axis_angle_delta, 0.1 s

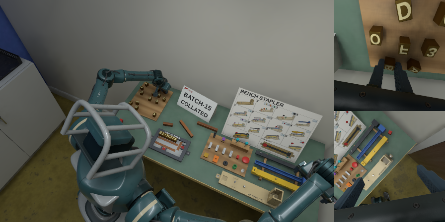R 530 -517 384, 29 -5 -96, -20 -98 -1, 110. L 612 383 35, 34 9 -94, -27 96 0, 21. Base. Camera -37 -395 1203, 38 45 -81, 76 -65 1

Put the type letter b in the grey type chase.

right position: 0.0 0.0 0.0
left position: 0.0 0.0 0.7; gripper: 0.0
base: 0.0 0.0 0.0
